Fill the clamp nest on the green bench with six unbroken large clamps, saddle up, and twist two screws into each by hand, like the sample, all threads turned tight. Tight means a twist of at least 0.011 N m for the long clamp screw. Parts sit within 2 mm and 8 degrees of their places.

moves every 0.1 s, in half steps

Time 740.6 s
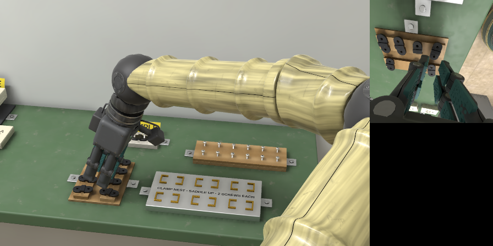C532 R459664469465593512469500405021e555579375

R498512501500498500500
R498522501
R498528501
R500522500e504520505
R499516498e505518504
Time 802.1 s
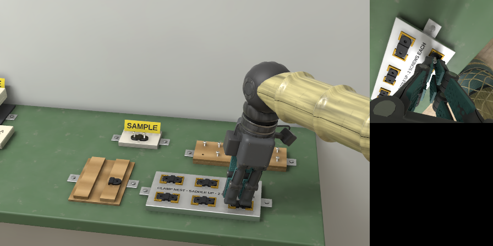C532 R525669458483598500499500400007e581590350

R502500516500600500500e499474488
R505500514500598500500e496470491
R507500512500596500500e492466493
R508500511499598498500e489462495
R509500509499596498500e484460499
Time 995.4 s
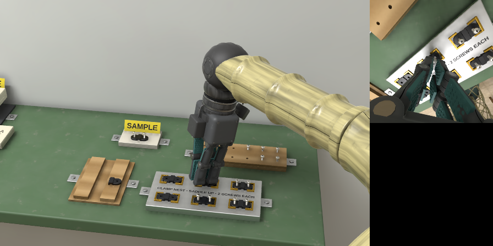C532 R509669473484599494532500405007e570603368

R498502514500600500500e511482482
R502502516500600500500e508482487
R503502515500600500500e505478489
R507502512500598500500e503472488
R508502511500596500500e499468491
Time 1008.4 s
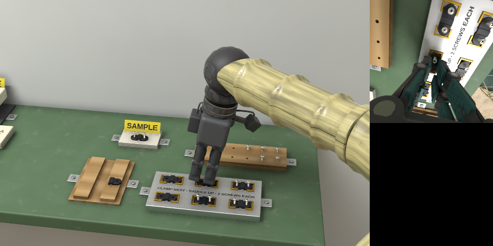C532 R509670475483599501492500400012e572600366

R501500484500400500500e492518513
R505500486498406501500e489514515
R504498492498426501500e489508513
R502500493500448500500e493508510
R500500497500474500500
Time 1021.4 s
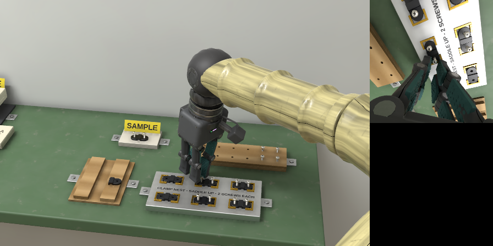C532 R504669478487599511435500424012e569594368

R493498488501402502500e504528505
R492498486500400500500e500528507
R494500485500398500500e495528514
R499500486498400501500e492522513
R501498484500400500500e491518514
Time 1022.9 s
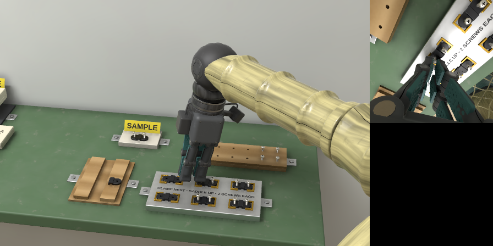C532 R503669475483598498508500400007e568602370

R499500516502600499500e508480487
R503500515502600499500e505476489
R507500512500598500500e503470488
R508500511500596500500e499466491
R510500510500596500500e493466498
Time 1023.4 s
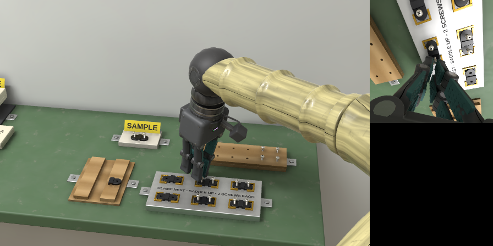C532 R505669479488599513426500432007e569594367

R510500507500590500500e492468499
R511500505500576500500e492472499
R504500502500540500506
R496500498500476500500
R489500495500426500500e508528501
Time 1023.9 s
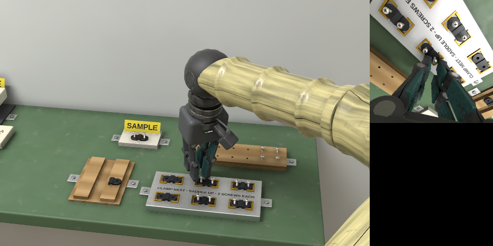C532 R506669479492598515412500453013e568590367

R489500491500406500500e511538502
R489500488500404500500e506536505
R491498487500402500500e501532509
R491500487500400500500e499528508
R495500486500400500500e497526510
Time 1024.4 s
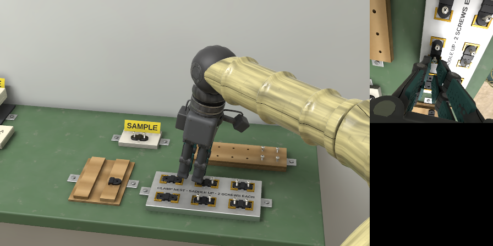C532 R503669476483599503482500402013e569598368

R499500486498400501500e494524512
R501498484498398501500e491520514
R504500485500398500500e489518515
R506498488500396500500e488512514
R507500490500408500500e488508514
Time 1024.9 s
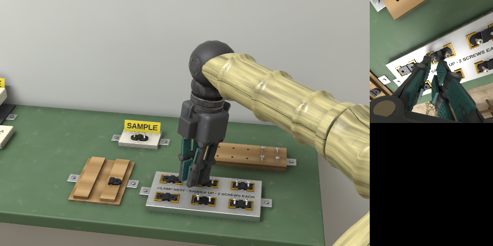C532 R504669472487598488568500427013e567603372

R507500492500428500494e491508511
R500500497500488500500
R494500505500556500500
R490500510500594500500e511490487
R492500513500604500500e512492486
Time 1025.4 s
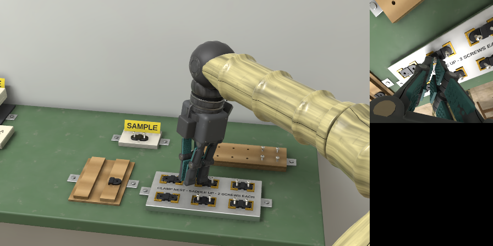C532 R504669473485599492547500412007e567603372

R495502516500606500500e513488483
R496500515500604500500e509480486
R499500516500600500500e508480487
R503500515500598500500e505476489
R507500512500596500500e501472492
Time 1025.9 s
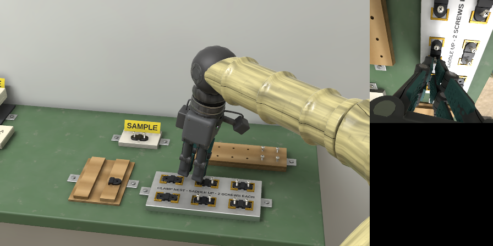C532 R504669477484599507456500410007e569598368

R508500511500596500500e498470494
R510500510502596499500e495468496
R510500507502592499500e492466499
R509500506500578500500e492472499
R504500502500546500505
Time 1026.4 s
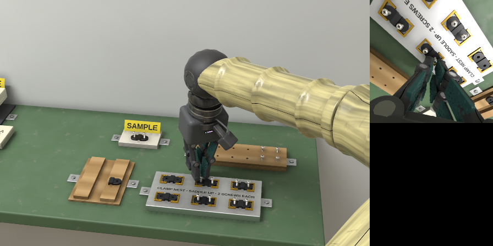C532 R506669480494598517405500467007e568590367

R499500498500484500500
R491500494500430500500e510526497
R489500491500408500500e511538502
R489502491498404501500e506538505
R490498490500402500500e501532509
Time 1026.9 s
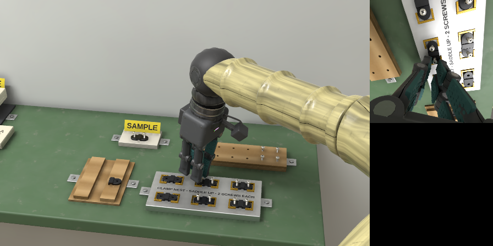C532 R504669478485598509446500416012e570595367

R491498487500400500500e500530507
R494500485500400500500e497526510
R498500484500400500500e492524516
R501500484500400500500e492520513
R504500485498398501500e489518515
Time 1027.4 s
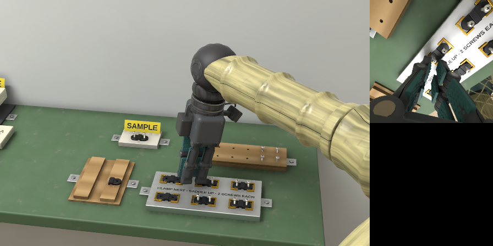C532 R504669474484599494535500406012e569602370

R508498487498396501500e486512518
R507500490500408500500e488508514
R507500492500426500500e489508513
R505500496500454500500
R502500499500480500500
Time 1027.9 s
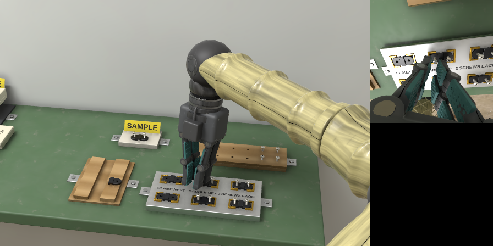C532 R505669472491598485585500447012e566605373

hold
hold
R498498501500508500495
R494500505500544500500
R490500507500582500500e512494486
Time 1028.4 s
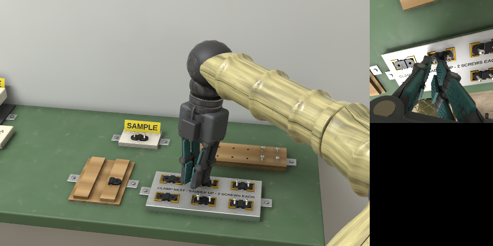C532 R505669472488598487573500431012e566604373

R490500510502600499500e514494485
R492500513502606499500e512490486
R495500516500606500500e511484485
R497500517500602500500e509482486
R502500516500600500500e506478488
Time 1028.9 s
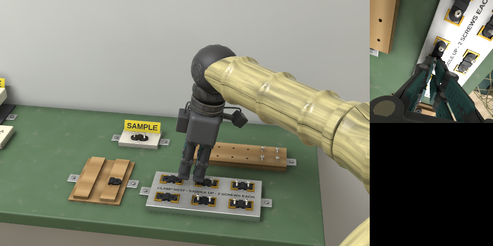C532 R503669476483599502486500401007e569600369

R505500514500598500497e503474490
R507500512500598500500e502470489
R508500511502598499500e496468495
R509500509502596499500e493466498
R510500507500588500500e492468499
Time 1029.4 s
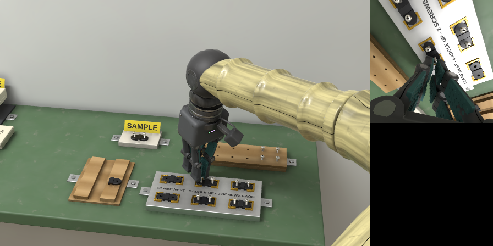C532 R505669479492599515414500449006e569592367

R511500505500572500500e490474503
R504500502500528500506e496490501
R493500498500464500500
R488500494500418500500e510530500
R489500491500404500500e513538498
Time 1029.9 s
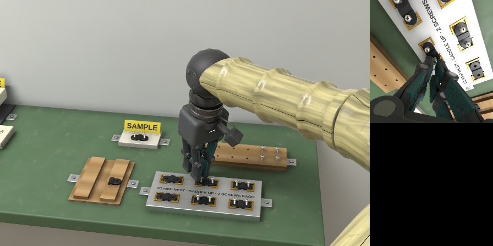C532 R505669479489599513424500435006e569592367

R489500488500404500500e506536505
R491500487498404501500e502530506
R492498486498402501500e499528508
R495500486500398500500e497528510
R499500486500398500500e494524512
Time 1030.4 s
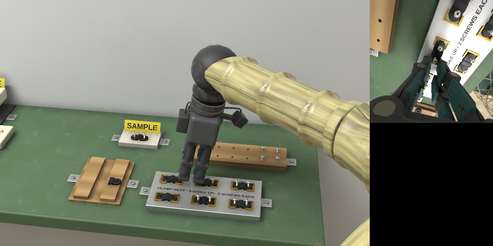C532 R503669475483599499504500400013e569600369

R501500484500398500500e491518514
R505500486500398500500e489516515
R508498487498398501500e486512518
R507500490498412501500e488508514
R505500494500438500494e493506508
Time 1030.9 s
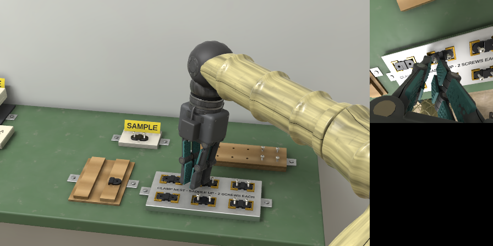C532 R505669472489598486579500439013e566604373

R500498500500500500500
R492500506500564500500e507494492
R491500511502598499500e512490486
R492500513502606499500e514486482
R495500516500606500500e511484485
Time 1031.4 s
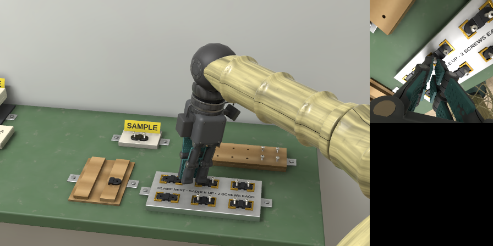C532 R503670474484599496525500403007e568602371

R496500515500604500500e509482486
R501500514500602500500e508480487
R505500514500598500500e503474490
R505500514500596500500e500468490
R507500512500596500500e496470495
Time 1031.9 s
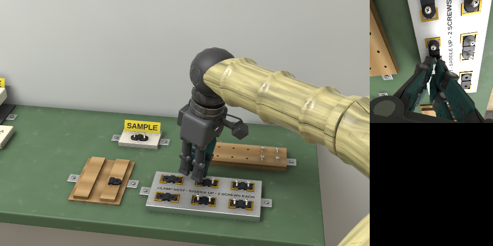C532 R504670478486599511438500421007e569596368

R510500510500596500500e495470496
R510500507500590500500e492468499
R511500505502576499500e492470499
R504500502500536500505
R496500498500470500500
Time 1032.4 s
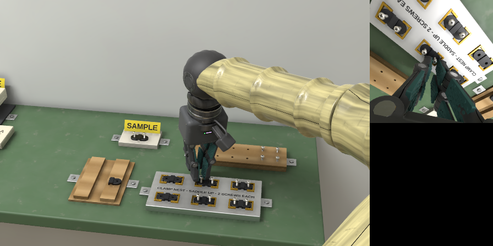C532 R506670480494598516406500466012e568589367

R491500494500422500500e510530500
R489498491500406500500e512536499
R487500489500404500500e508536501
R489500488500404500500e504532505
R492500486498402501500e500530507
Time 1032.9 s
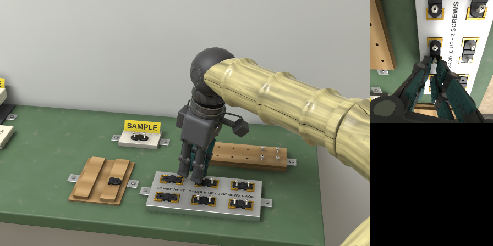C532 R504669477484599506465500406012e570597368

R495500486498402501500e495526511
R499500486500400500500e494522512
R501498484500398500500e491518514
R504498485500402500500e489514515
R505500489500422500500e491512511
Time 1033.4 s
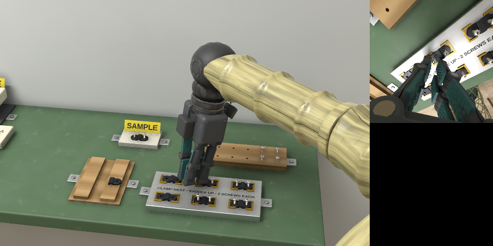C532 R504669473485598491551500414012e568603371

R502500493500444500500e491508511
R500500497500472500500
hold
R500500500
hold
R500500500500494500500
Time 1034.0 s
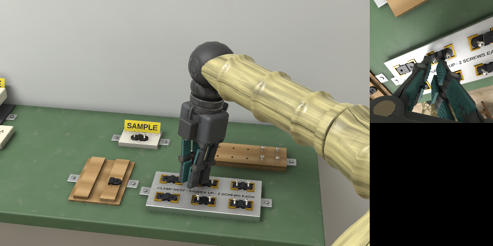C532 R504669472487598489566500425012e567604372

R503500498500474500500
R504500495500456500500
R504500495500458500500e496506505
R505498496500468500488
R503500498500484500500
